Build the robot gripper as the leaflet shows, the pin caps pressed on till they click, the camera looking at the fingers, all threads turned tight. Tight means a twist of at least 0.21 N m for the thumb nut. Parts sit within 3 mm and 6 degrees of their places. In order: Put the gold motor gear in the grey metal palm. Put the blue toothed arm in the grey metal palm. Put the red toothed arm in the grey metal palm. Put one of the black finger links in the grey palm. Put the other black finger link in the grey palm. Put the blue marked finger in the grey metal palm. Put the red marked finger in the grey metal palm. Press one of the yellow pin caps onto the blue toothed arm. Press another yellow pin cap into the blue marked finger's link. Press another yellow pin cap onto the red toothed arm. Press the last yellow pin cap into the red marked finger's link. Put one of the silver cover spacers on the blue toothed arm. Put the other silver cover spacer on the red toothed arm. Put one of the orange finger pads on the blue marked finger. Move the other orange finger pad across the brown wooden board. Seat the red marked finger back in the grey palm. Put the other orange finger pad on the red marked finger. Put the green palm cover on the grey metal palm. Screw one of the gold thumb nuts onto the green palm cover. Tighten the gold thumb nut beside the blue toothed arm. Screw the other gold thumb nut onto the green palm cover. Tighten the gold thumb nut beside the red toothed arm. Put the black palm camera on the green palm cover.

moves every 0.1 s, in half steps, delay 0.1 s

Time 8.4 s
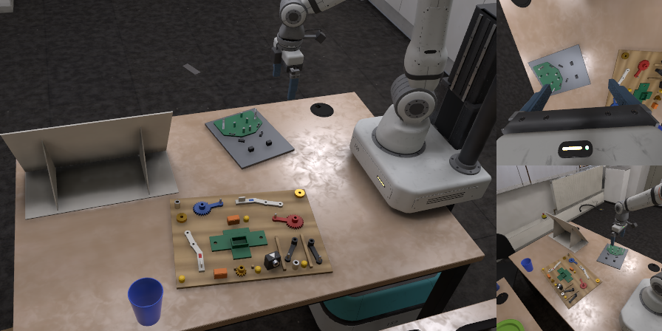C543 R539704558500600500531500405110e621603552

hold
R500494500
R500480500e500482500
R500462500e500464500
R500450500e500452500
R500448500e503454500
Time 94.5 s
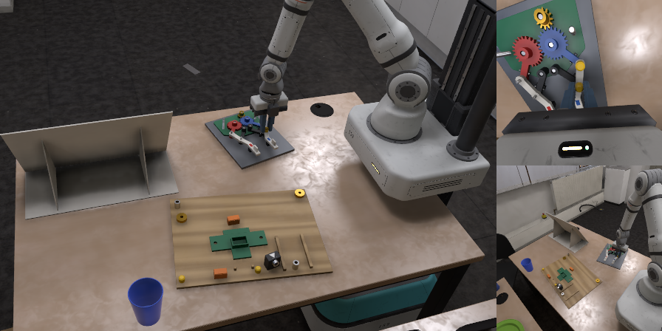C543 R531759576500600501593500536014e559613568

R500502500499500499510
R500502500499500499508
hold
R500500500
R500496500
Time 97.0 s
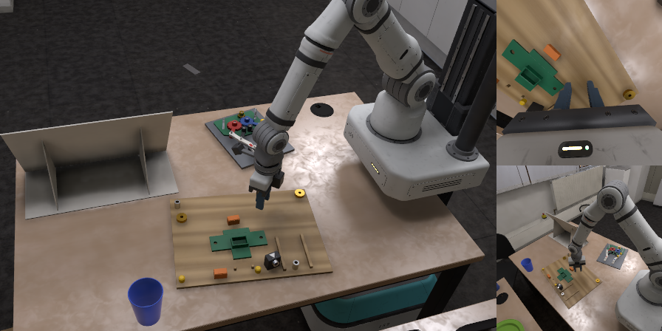C543 R526751483500600501538499592029e566613512

R492500365499464501500
R490500366499466499500
R491502373499470499500
R493508388499474499500
R496514418499482501500
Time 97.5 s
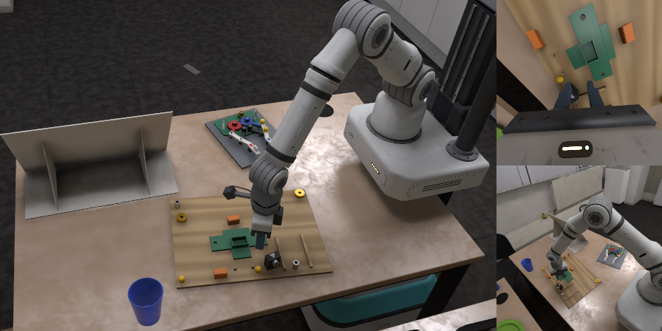C543 R524752450500600501511499599029e568623495

R497518452499490501500
R497514479
hold
hold
hold
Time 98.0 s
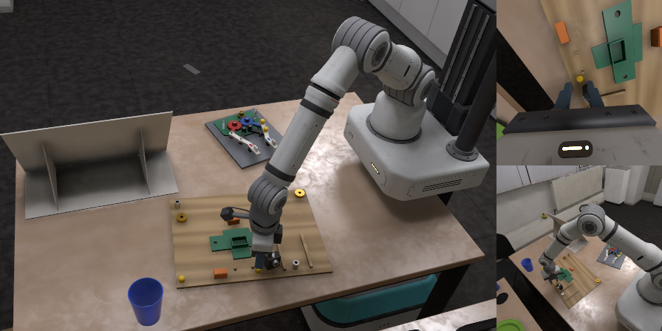C543 R523755441500600500504500600029e567630489

hold
R501510501
R501520501499498499500
R501532501
R500534500
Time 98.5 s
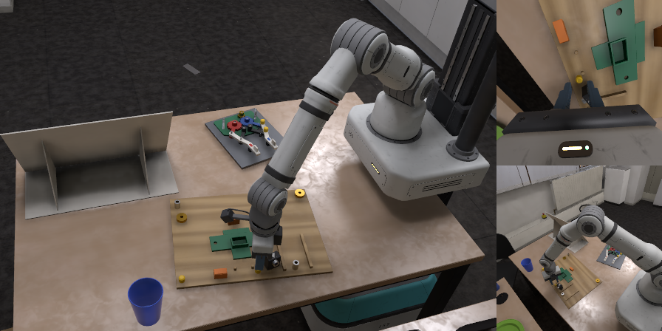C543 R524757441500600500503500600029e567631488

R501534501
R501530501
R500522500
R500516500
hold
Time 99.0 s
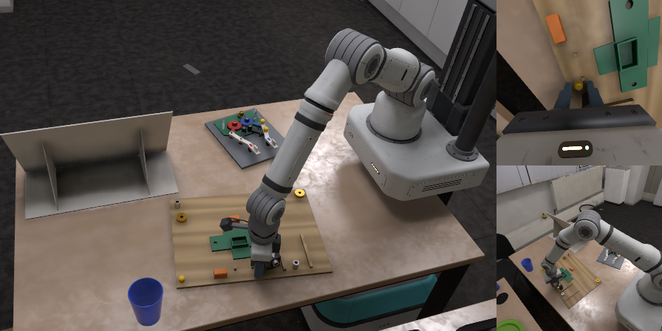C543 R524765441500600500503500600029e564636486

hold
hold
R500500500500500500471
hold
hold
hold
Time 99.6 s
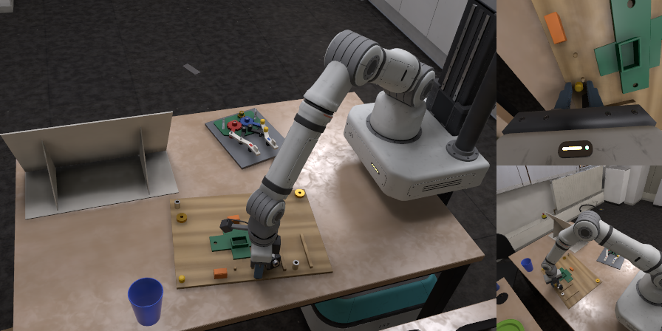C543 R524766441500600500503500600023e564636486

hold
hold
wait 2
R500480500
R500460500
R500440500
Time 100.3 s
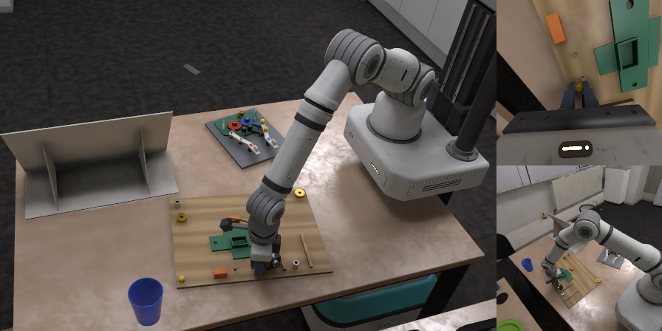C543 R523763441500600499503501600014e564636486

R501436501
R500446506500502500500
R498466518
R492486551500508500500
R487496584501512499500
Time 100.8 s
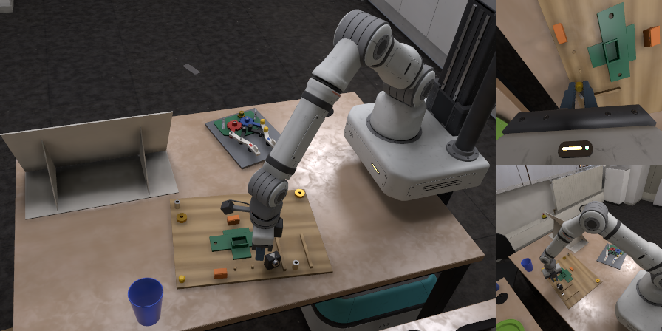C543 R523751444500600499504501600014e568627491

R484498611500520500500
R482498624500524500500
R481498628501528501500
R479500629503530500500
R480500631501530499500
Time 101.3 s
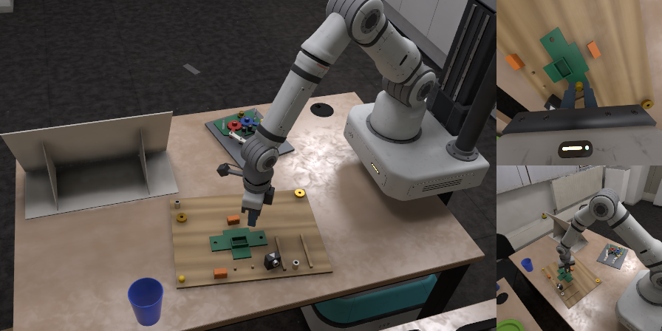C543 R519751472500600499524501597014e564619505

R480500631501530499500
R480500631501530501500
R481500628501530501500
R482500629501530501500
R480498631501530499500
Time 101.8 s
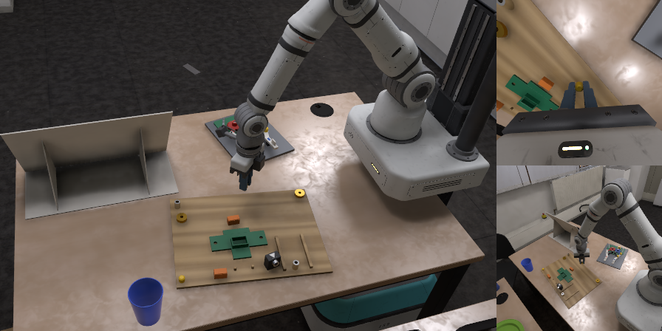C543 R514751505500600499548501587014e560614522

R479498629501530499500
R479500629501530499500
R479500629501530501500
R480500631501532501500
R482500629503532500500
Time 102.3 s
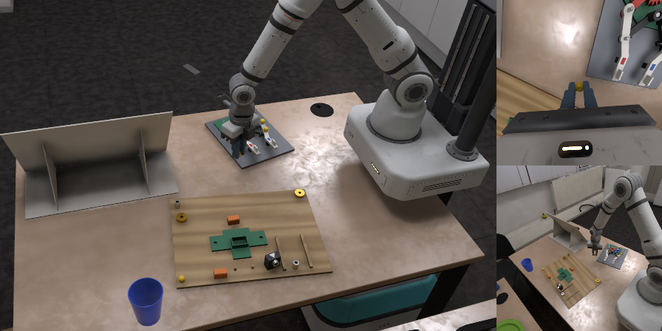C543 R508751538500600499570501572014e556613541

R481502628501530499500
R481504619501524499500
R482508608501520501500
R488516576501516501500
R492520545
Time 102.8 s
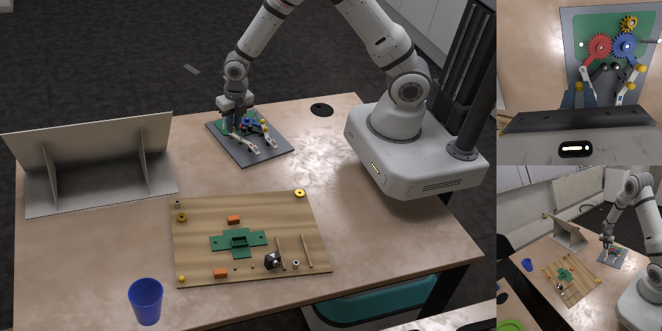C543 R504752567500600499584501554014e554616559

R496514520501504499500
R498506507
hold
hold
hold
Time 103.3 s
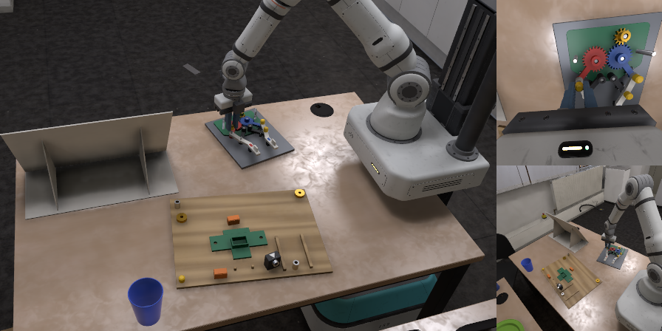C543 R503755571500600500586500552014e552618562

R501502499
R501504499
R501508499
R500510500
R500510500500500503500
R500508500
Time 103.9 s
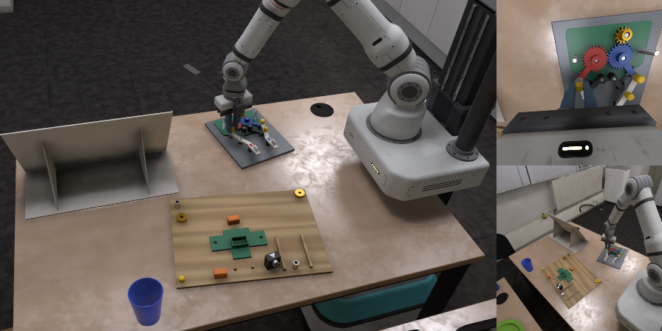C543 R503756571500600500586500552014e551619562

R500508500
R500508500
R500508500
R500506500
R500508500
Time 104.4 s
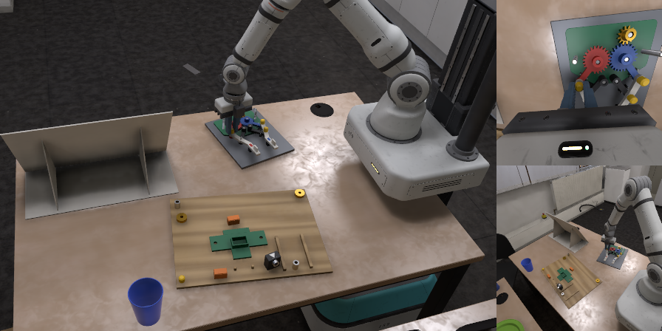C543 R503758571499600500586501552014e550620563

R500508500
R500512500
R500514500
hold
hold
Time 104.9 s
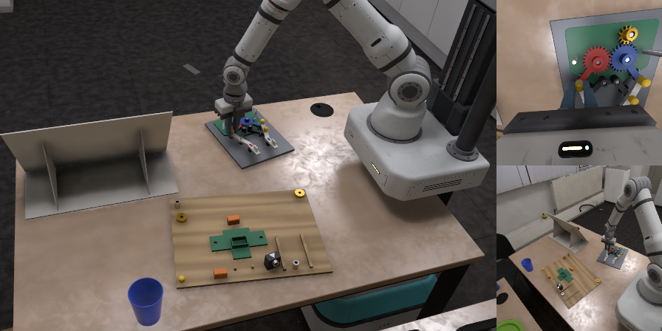C543 R503759571499600500586501552014e550621563

R500506500
R500500500499500499510
R500500500499500499508
hold
hold
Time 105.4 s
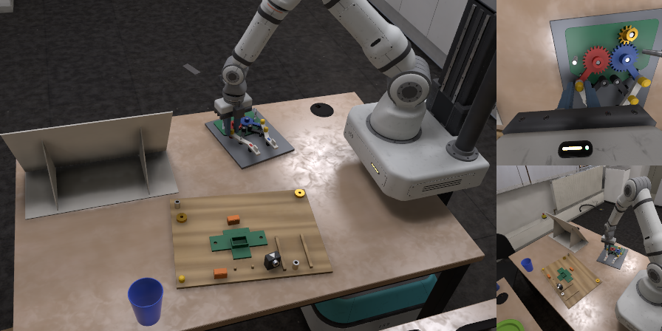C543 R503759571500600500586500552024e550621563

R500496500
R500480500
R501464499500500500507
R502460487500498500500
R503468470500496500500
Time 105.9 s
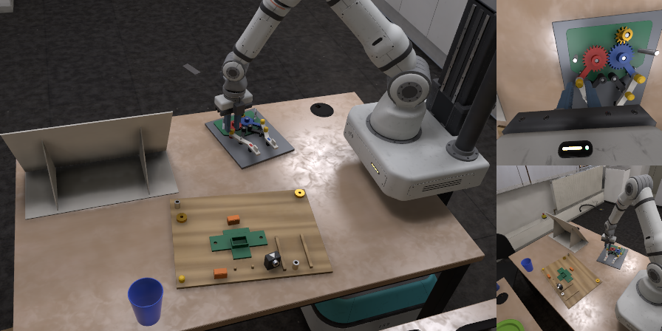C543 R503755571500600500586501552022e552619563

R502482436500490500500
R505492404500484500500
R505498380500476500500
R501500373500470500500
R497500371500466500500
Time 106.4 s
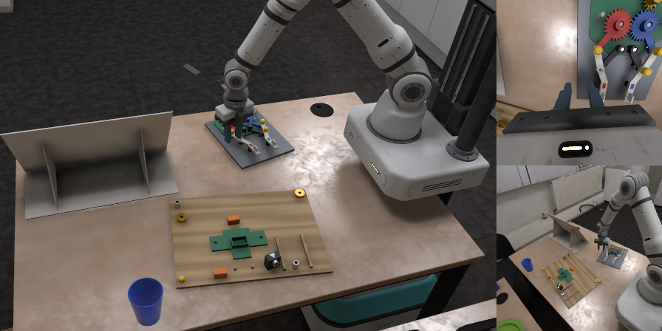C543 R504751550499600500578500563029e554615552

R494500368500464500500
R491500368500462500500
R487500369499462499500
R484500372499462499500
R481500372497462500500
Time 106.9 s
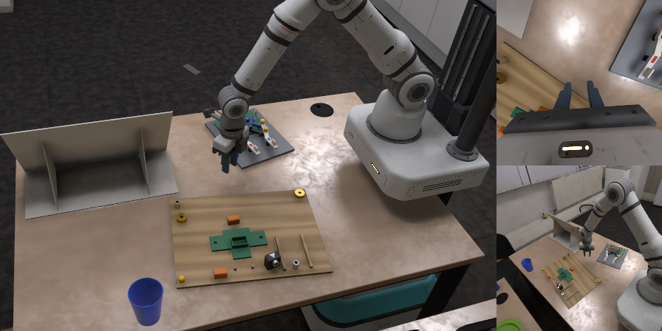C543 R502751517500600501554500584029e554617533

R478500371499462501500
R474500370499464501500
R470500371500464500500
R467500374499462499500
R463500375497462500500
